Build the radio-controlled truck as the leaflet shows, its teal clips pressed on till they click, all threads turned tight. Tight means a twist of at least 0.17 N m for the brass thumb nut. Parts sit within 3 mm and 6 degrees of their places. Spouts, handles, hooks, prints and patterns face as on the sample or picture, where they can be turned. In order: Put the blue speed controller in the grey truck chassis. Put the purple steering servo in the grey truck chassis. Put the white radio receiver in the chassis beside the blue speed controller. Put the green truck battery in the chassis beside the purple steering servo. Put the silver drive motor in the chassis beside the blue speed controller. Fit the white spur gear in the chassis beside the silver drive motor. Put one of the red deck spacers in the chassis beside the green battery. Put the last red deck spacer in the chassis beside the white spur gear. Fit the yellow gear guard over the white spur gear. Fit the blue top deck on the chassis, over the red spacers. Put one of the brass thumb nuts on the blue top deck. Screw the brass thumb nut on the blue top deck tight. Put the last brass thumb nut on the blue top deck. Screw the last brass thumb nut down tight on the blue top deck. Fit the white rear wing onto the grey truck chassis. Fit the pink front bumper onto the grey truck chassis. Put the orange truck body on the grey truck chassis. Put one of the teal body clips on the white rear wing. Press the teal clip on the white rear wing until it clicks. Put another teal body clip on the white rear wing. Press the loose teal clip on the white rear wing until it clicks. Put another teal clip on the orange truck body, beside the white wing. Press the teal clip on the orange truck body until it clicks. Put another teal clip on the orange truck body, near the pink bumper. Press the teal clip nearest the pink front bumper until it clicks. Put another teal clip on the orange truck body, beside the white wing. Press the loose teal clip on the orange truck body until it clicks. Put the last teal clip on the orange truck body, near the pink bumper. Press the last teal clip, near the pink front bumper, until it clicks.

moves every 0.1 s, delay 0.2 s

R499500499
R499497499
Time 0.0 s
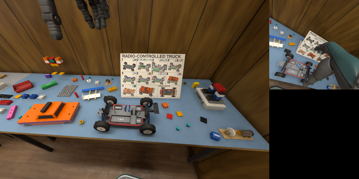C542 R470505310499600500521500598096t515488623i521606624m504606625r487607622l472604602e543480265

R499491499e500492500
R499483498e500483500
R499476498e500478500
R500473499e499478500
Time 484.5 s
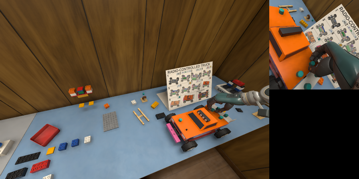C542 R616608330500600506428496569017t515530625i524560625m506563626r490543556l478542551e625562232

Rr500499503l501498504
Rr500500502l500499504
R499495499r500500502l501499504
R499489499r500500502l500500503
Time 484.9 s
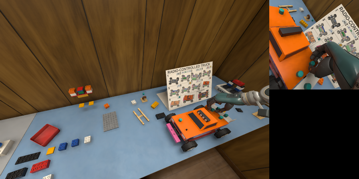C542 R616608330500600506428496569018t515530624i524563625m506564626r490541561l478539556e625562232

R496486503496500499500r500500502
R492490509490500499500r500500502
R491496512488500499500r500500502
R492503509491500499500
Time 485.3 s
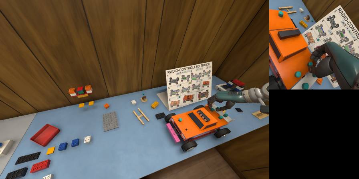C542 R615605331501600503428499569018t515530624i524563625m506564626r490541564l478539559e625562234

R495506504495500499500r500499501e497500512
R497507500e499499505
R497507499
R497510499
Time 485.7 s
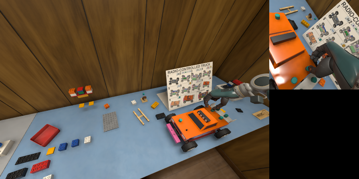C542 R613607334502600491428507569018t515530624i524563625m506564626r490540566l478539559e623563243

R497513500t501500501
R498516500
R498517499t502502501
hold
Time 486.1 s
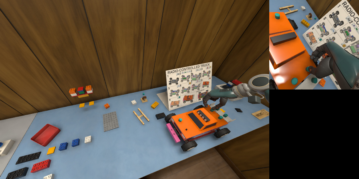C542 R613607335502600492428508569020t514528624i524563625m506564626r490540566l478539559e624562244

R499514498
R500508499t503504500
R502501497501500502500
R505495494504500503500
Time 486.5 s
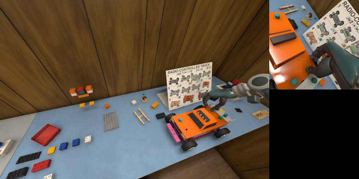C542 R613607335503600491428508569020t514529624i524563625m506564626r490540566l478539559e624562245

R507494490507500504500
R507498488509500504500
R505505490508500503500t499498500
R502511495
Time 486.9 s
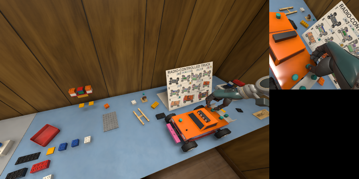C542 R615605332499600497428502569016t516532624i524563625m506564626r490540566l478539559e624562240

R500510498
R498505500
hold
hold
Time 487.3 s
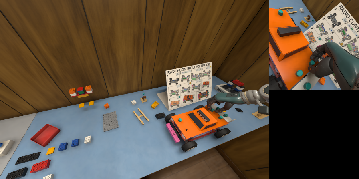C542 R617609331497600502428497569018t516530624i524563625m506564626r490540566l478539559e624563235

hold
Rt499505500i500496500m500494499
hold
Ri500495500m500494500
Rt500499500i500495500m500495500
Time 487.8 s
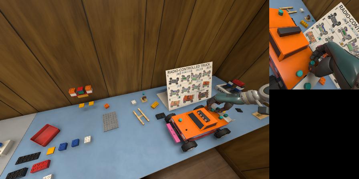C542 R617609331497600502428497569014t515532624i524562625m506561625r490540566l478539559e624563235

Ri500495500m500501500
Rm500501499
Rt501507498i500499499m500497498
Rt501512497i499498498m500494498r500500497l501500498
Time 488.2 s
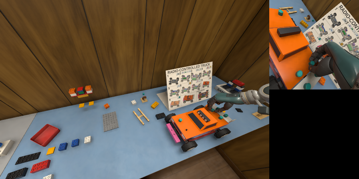C542 R617609331497600502428497569011t515531625i524557626m506558626r490540566l478539559e625563235

Rt500508498i499499499m500496499
R499498499t500507498i499498499m500496499r500500497l501500497
R499497499t500508498i499496499r500500497
R499496499m500495498r500500497l501500498
Rr500500497l500500498
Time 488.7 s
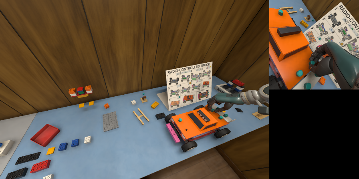C542 R617609331497600502428497569009t515534624i524558625m506558625r490540563l479539557e624563235

R498496499t501509497m499494497r500500497l500501498
Rt501510497i499495498m499493497l500501498
Rt501512497i499494498r500501498l500501498
Rr500501498l500501498
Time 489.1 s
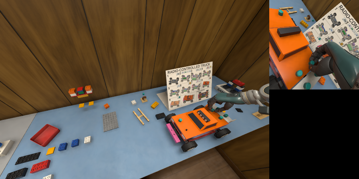C542 R617609330497600502428497569009t515534624i524558625m507558626r490540560l479539554e624563235

Rt500506498i500497499m500497498r500500499l500500499
Rt500500499i500501500m500501500r500499501l500499501
Rt500499500l500500501
Rt500499500i499502500m500502500l500500501
R499499499t500498500i500503500m500502500
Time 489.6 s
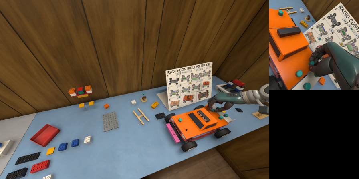C542 R616608331497600502428497569010t515533624i524558625m506559626r491540558l478540553e624563235

Rt500497500i500504500m500503500
Rt500493500i500508500m500508500r500500502l501499502
Ri500507500l501499504
Rt500496500r500501504
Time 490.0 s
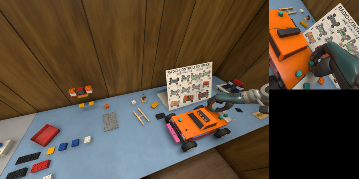C542 R617608331497600502428497569016t515531624i524561625m506561626r491540559l478540553e624563235

Rr500501504l500500503
Rl500500502
Rl500500502
Rr499500502
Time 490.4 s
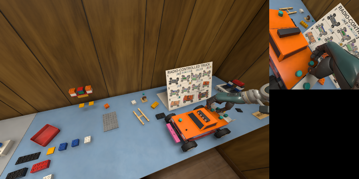C542 R617608331497600502428497569027t515526624i524568625m506568626r491540563l479539558e624563235

hold
R499495499
R499487499r500500501
R499476500
R498467500
R486468502500504499500
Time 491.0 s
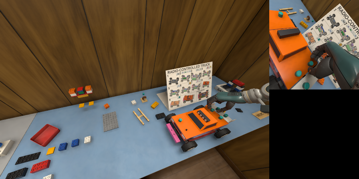C542 R617606331497600502428497569027t515525625i524568625m506568626r490540566l479539559e624562235

R467476506500511499500
R452487510500517499500e501493498
R445497512500519500500
R444503513500519500500
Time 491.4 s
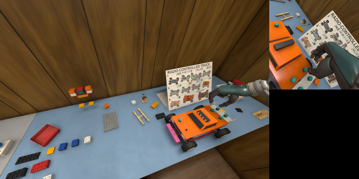C542 R611594332498600502433497574027t515525625i524568625m506568626r490540566l479539559e624560235

R444507513499519500500
R444508513499519500500
R445508513500519500500
R445508514500519500500
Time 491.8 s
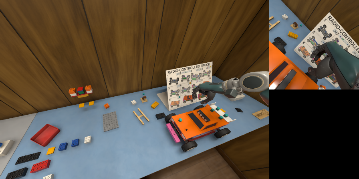C542 R589595338500600501455499589027t515525625i524568625m506568626r490540566l479539559e624559239

R446508516500520500500e487503542
R447508519500520500500
R449508521500520500500
R451509523500520501500
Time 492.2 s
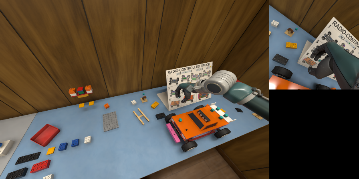C542 R566599344500600501481499598027t515525625i524568625m506568626r490540566l479539559e620561254

R453509527501520501500
R456509531501520500500e459504552
R459509535501520499500
R463508539501519499500
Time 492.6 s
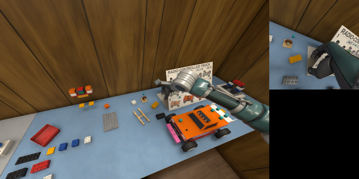C542 R546602354500600501509499600027t515525625i524568625m506568626r490540566l479539559e608564276

R468508543501518500500
R473511546501517500500
R476515546501516500500e446504529
R479523543502515499500e446506524
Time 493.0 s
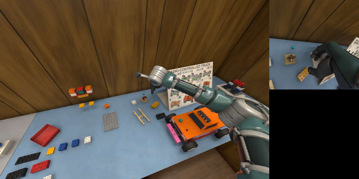C542 R531606370501600501536499593028t515525625i524568625m506568626r490540566l479539559e588565294

R482532538502513499500e448511518
R487540529501510500500e456516511
R493542518501507500500
R498538509
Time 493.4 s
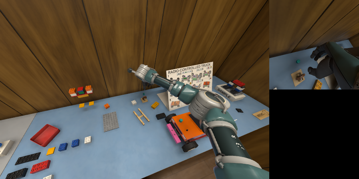C542 R522615388502600502555497584028t515525625i524568625m506568626r490540566l479539559e566568305

R500529504501501500500
R501517501
R500507500
hold
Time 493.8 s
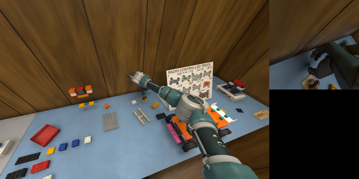C542 R521631393502600502560497580028t515525625i524568625m506568626r490540566l479539559e556575305

hold
R499500498
hold
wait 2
R500505499
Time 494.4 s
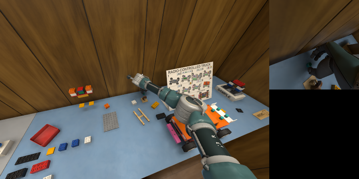C542 R521633393502600503560497580028t515525625i524568625m506568626r490540566l479539559e556576305

R500511499
R500514498
R499511499
R499507499
hold
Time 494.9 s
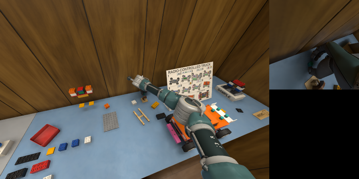C542 R521636393502600503560497580028t515525625i524568625m506568626r490540566l479539559e555578305

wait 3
R500499499
hold
R500499499
hold
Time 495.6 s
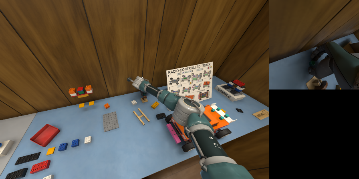C542 R521638393502600503560497580028t515525625i524568625m506568626r490540566l479539559e555579305

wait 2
Rt500506500i500495500m500494500
hold
Ri500495500m500494500
Rt500505500i500495500m500494500
Rt500505500i500495500m500494500
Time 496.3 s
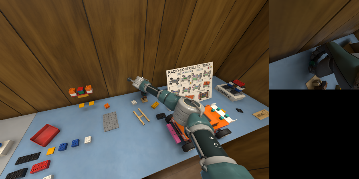C542 R521638393502600503560497580018t515530625i524563625m506563626r490540566l479539559e555579305

Rt500505500i500495500m500494500
Rt500500499i500495500m500499499
Rt500503499i500499500m500498499
Rt501508498i499498499m500496498r500500499l500500499
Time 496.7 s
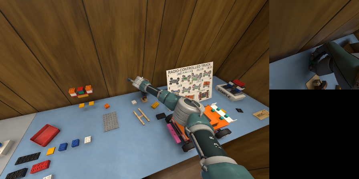C542 R521638393502600503560497580010t515533625i524559626m506558626r490540566l479539559e555579305

Rt501513497i499497498m500494498r500500497l501500497
R499496499t501510497m500495498
R499488499r500500497
R500482499r500500497l501500498
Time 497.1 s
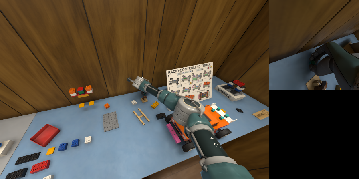C542 R521638393502600503560497580008t515535625i524558625m506557626r490540564l479539558e555579305

R500481499t500508498l500500498
R499485499r500500497l500500498e501491502
R499492499r500500497l500500498
hold
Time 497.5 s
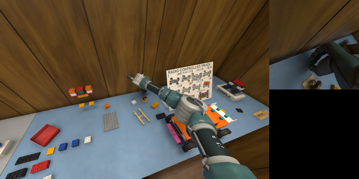C542 R521632393502600503560497580008t515534624i524558625m506557626r490540561l479539555e556576305

Rr500501498l500501498
hold
R500495498
R501488496500501500500r500501499l500501499
R504479489500503500500
